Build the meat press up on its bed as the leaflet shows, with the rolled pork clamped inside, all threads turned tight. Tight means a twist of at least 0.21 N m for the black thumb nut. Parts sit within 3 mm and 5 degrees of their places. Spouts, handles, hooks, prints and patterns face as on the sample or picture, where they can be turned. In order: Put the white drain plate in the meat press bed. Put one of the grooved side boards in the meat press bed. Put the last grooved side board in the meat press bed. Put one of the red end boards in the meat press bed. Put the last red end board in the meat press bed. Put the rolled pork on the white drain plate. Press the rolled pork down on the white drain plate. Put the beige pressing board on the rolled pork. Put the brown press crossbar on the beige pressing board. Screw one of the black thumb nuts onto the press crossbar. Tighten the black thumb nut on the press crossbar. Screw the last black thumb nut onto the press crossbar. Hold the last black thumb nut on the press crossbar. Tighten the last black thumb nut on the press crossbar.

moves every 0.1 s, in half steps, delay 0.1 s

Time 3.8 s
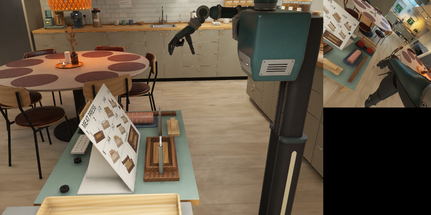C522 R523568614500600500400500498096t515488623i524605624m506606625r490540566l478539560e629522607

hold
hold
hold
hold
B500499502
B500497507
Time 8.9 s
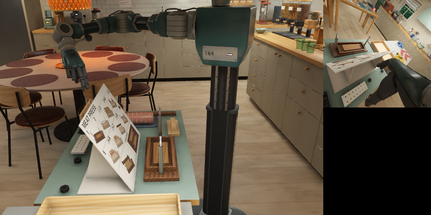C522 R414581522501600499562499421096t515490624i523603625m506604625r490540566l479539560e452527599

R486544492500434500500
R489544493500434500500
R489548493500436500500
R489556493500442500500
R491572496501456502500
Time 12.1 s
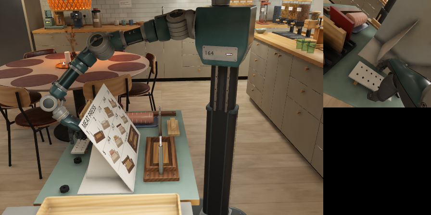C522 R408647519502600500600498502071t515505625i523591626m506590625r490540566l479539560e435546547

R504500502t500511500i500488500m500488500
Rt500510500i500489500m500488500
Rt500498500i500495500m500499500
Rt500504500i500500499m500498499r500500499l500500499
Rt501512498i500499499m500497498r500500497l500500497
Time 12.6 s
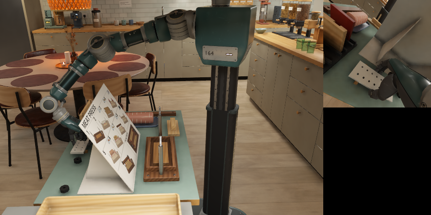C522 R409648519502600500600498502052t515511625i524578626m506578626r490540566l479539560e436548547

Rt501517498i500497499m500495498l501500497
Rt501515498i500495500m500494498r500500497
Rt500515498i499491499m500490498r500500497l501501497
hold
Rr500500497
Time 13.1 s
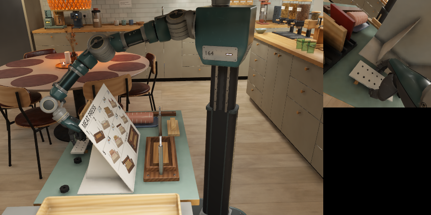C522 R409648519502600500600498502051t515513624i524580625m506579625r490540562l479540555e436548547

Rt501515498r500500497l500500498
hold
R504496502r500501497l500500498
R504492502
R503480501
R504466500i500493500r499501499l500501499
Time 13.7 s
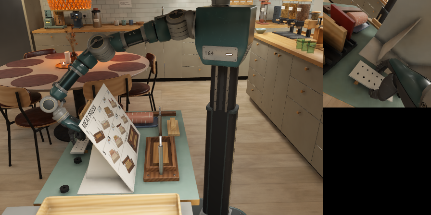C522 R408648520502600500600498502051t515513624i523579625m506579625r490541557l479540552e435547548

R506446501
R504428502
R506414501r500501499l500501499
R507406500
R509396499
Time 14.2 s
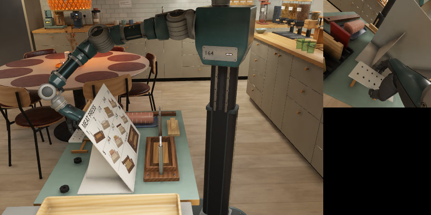C522 R409632520502600500600498502051t515513624i524579626m506579625r490542556l478541551e434538557

R512388497
R517380497
R521376496
R529378494499502498500
R540386489
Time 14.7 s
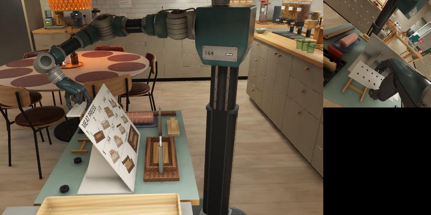C522 R411601519501600500600499503051t515513624i524579626m506579625r490542556l478542551e437528572

R560406484
R582428477
R602456472
R614482467e509504518
R616510468501498497500e504506510
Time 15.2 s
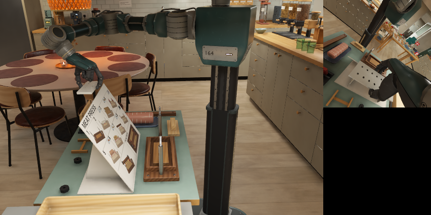C522 R429579514501600499600499502051t515513624i524579626m506579625r490542556l478542551e441525581

R613532470e501504502
R607556471
R598576472
R590590474
R587596477
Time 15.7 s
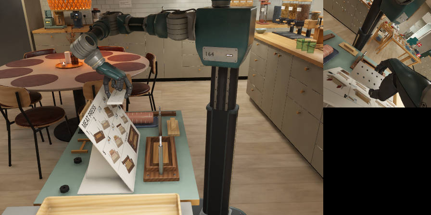C522 R458589506502600500600498503051t515513624i524579626m506579625r490542556l478542551e440527580

R585598478e480514453
R583598479e479516440
R585598478e480524430
R582596477498500501500e483532423
R579592479
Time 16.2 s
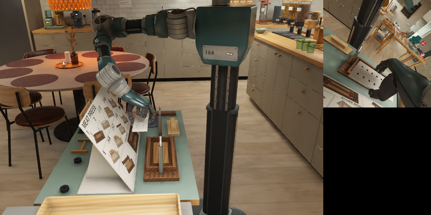C522 R480615500503600501600497503051t515513624i524579626m506579625r490542556l478542551e435531565

R572588483
R556572488
R540552492
R521530496
R509512499
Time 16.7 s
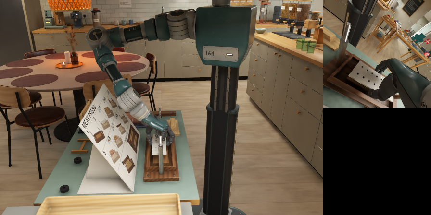C522 R496635496502600500600498502051t515513624i524579626m506579625r490542556l478542551e434542547

hold
R503500501
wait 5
R503500501
hold
hold
hold
R500502500
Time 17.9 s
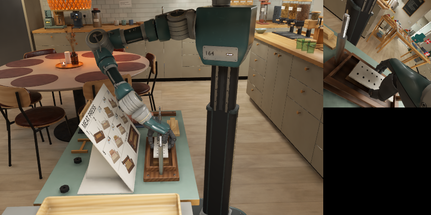C522 R497637495502600500600498502051t515513624i524579626m506579625r490542556l478542551e434543546

R500508500503498501500
R500514500
R503518501503498501500
R501516502
R501508502501500502500
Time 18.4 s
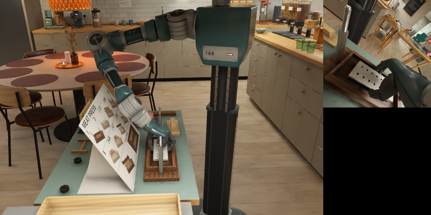C522 R497641495502600502600498504051t515513624i524579626m506579625r490542556l478542551e435545544

R503502501
hold
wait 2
Rt501508500i499496500m500496500
R503496501t501500500i500499500m500499500
R503492501t500499500i500501500m500501500e497490499
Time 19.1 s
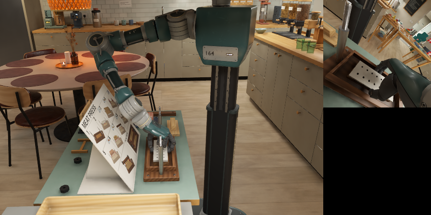C522 R497642495502600502600498504051t515513624i524579626m506579625r490542556l478542551e435545544

R503486501t500499500i500502500m500502500
R503474501t499499500i500503500m500503500
R503464501t500498500
R503470501t500499500i500502500m500502500r500498502l500499501
R503482501r500498506l501498505
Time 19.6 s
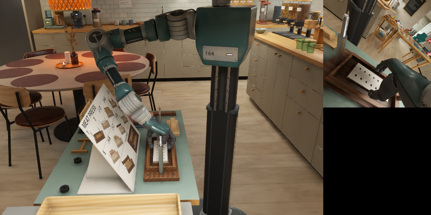C522 R497636495502600502600498504057t515510625i524582626m506582626r490542556l478542551e434542545

R503492501t500501500m500501500r500500505l500499504
Rr500500504l501498504
Rr500500502l501499505
Rr500500502l501499504
Rr500500502
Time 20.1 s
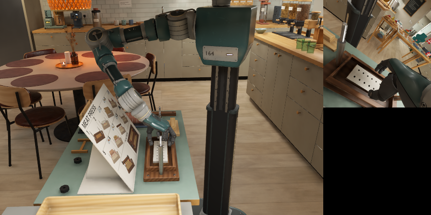C522 R497634495502600502600498504058t516510625i524583626m506583626r490541562l479539556e434541546

R503498501r500500502l500500501
R503492501r500500502l500500501
R503478501r500500502
R503462501
R503436501r500499501
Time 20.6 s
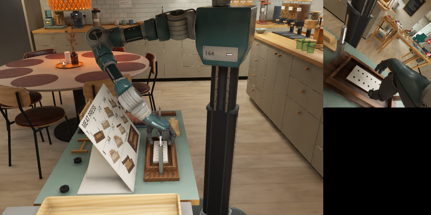C522 R497632495502600502600498504058t516510625i524583626m506583626r490541565l479539560e434541547

R503412501
R503398501
R503396501
R504408500
R504426500e499474522
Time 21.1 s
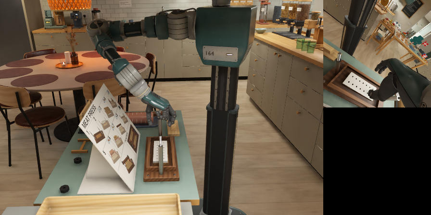C522 R497609495501600502600499504058t516510625i524583626m506583626r490540566l479539560e434533556

R503454501
R503478501
R503492501
hold
hold
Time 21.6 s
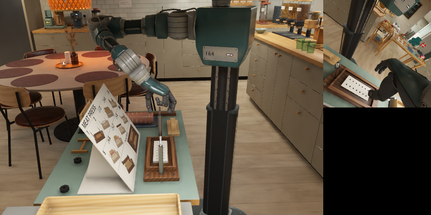C522 R497598495501600502600499504058t516510625i524583626m506583626r490540566l479539560e434529558

hold
B499500496
B497499486
B494499472
B490498458
B487498445
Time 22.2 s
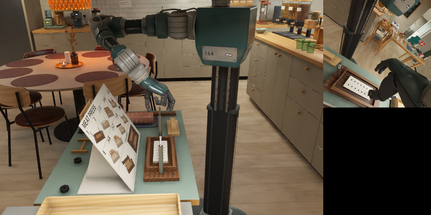C522 R495598499501600502600499500058t516510625i524583626m506583626r490540566l479539560e435529564

B485497436
B484497430
B483497427
B483497427
B484497431
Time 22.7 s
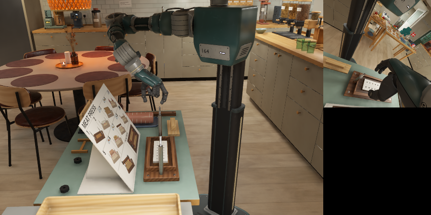C522 R489598524502600502597499476058t516510625i524583626m506583626r490540566l479539560e446529602

B486498438
B488498447
B491498458
B494499471
B497500486
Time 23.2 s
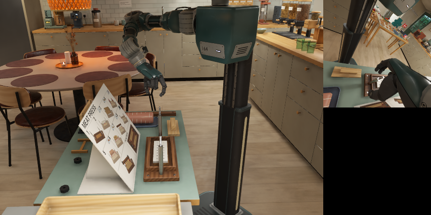C522 R490598547502600501590499455058t516510625i524583626m506583626r490540566l479539560e464529632

hold
hold
hold
hold
hold
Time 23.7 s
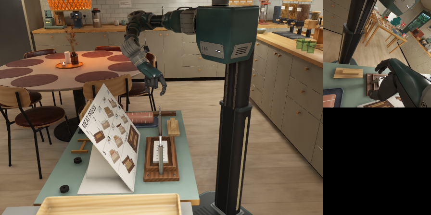C522 R490598549502600501588499453058t516510625i524583626m506583626r490540566l479539560e467529635

hold
hold
hold
R500500500500502500500t499501500m500499500
R493502504500508500500t500506500i500498500m500497500r500500499l500500499
R478506509500522500500t500501500i500499500m500499500r500501500l501500500
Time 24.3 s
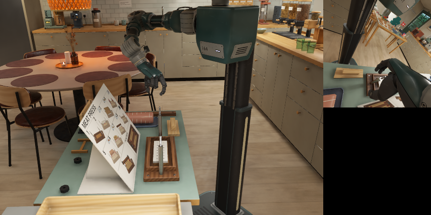C522 R490598550502600501588499453058t515510625i524583626m506583626r490540566l479539560e467529635

R460510515500536500500
R441516523501550502500m500501500r500500501
R426518529499562503500
R420520531499568503500
R419522532501570502500
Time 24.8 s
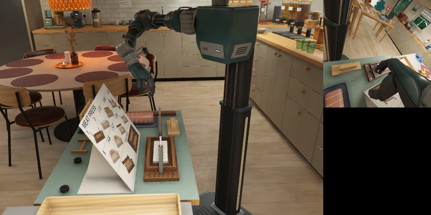C522 R477601554502600500565499424055t515511625i524582626m506582626r490540566l479539560e477529645

R417522530501570502500
R417520530499570503500
R417520530499570503500
R419520532499570503500
R417520530501570502500
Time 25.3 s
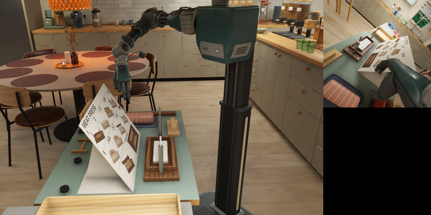C522 R456607562502600499511499401056t515511625i524582626m506582626r490540566l479539560e486527652

R417520530501570502500
R418520527501570502500
R419520529501570502500
R416520529501570502500
R418522527501570502500
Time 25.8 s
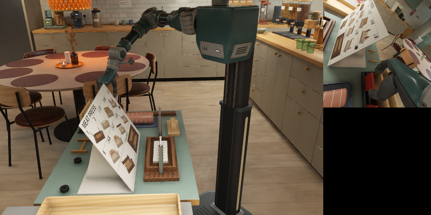C522 R430613571501600499442500418056t515511625i524582626m506582626r490540566l479539560e485527652

R418522527502572503500
R416520529502570503500
R421518528501568502500
R429520526503562501500e456512459
R443520519503548501500e458508460
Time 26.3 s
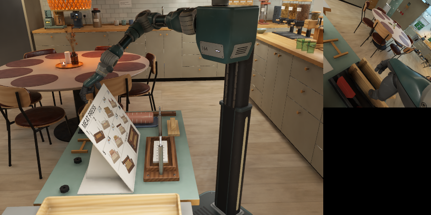C522 R407619579501600498405500470056t515511625i524582626m506582626r490540566l479539560e476531645

R461516513502534503500
R483510506501518502500
R497504502501508502500
hold
R503500498
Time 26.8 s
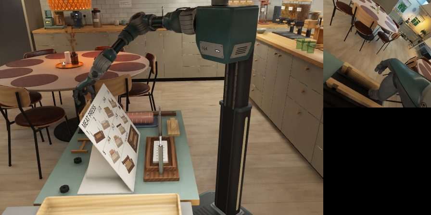C522 R398624582500600499400500497056t515511625i524582626m506582626r490540566l479539560e470532638

hold
hold
hold
R502510499t500505500i500494500m500494500
R501522497500498500500t500511500i500489500m500488500
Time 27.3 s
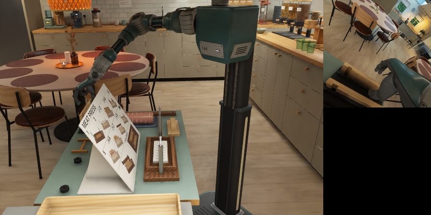C522 R398624582500600499400500497056t515511625i524582626m506582626r490540566l479539560e470532638

R502532496t500512500i500488500m500488500
R503534498t500511500i500487500m500487500
R502528499t500510500i500486500m500487500
R502518499t500510500i500488500m500488500
Rt500511499m500494499
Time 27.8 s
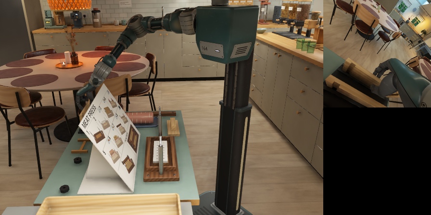C522 R397632582500600499400500496021t515527625i524562626m506563626r490540566l479539560e467535635

R504500500t500502499i500497499m500498499
Rt500506498i499496498m500496498r500500498l500500499
Rt501510496i498492497m500493497r500500497l500500497
Rt501513496i498492497m499492497
Ri499493498m499494498r500500497l501500497
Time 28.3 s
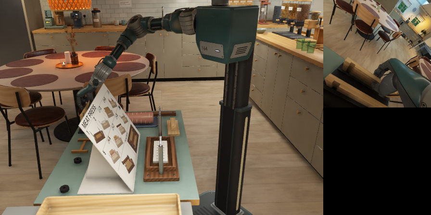C522 R397633582500600499400500497008t515533624i523556625m507557624r490540564l479539558e467536635

Rr500500497l501500497
hold
Rr500500497l500500498
Rr500500497l500500498
hold
R503496498
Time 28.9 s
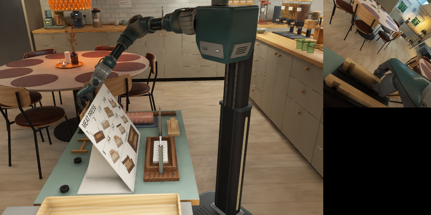C522 R397633582500600499400500496008t515533624i524556625m506556625r490540560l479539554e467536635

Rr500501498l500501499
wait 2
Rr499501499l500501499
R503492501
R504478500
R503464498m500494497r500502499l500501499
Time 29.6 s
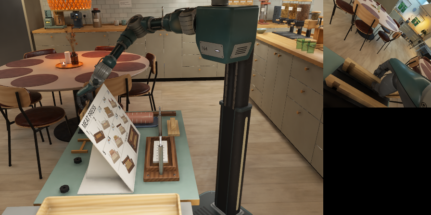C522 R397632582500600499400500496008t515533624i524556625m506556625r490541557l478541552e467535635

R503442501
R504424500
R505412497
R509408492
R521404480502500499500
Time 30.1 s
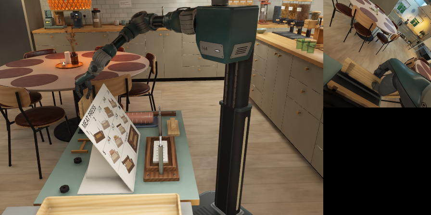C522 R398614581499600499400499496008t515533624i524556625m506556625r490543556l478542551e472531640

R534402467
R548402452
R558400442502500499500
R562400438504500500500
R563400435
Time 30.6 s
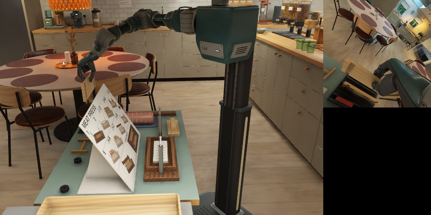C522 R409588571500600501400500496008t515533624i524556625m506556625r490543556l478542551e475527644

R565402434
R566404433502500499500
R570414431504500500500
R574430426
R580462420503500498500e454460434
